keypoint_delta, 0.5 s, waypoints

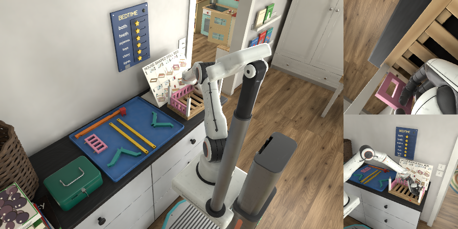R 316 982 1464, 70 4 71, -1 100 -5, 0, tips 25 53 154, 27 81 156, 9 64 89, -15 61 79, -31 59 72. Base. Camera 1086, 1 67 75, 100 -2 0

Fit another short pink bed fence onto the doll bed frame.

R501492502501524499497532494t501507496i501492496m500499501r500500500l501499501 B500500500
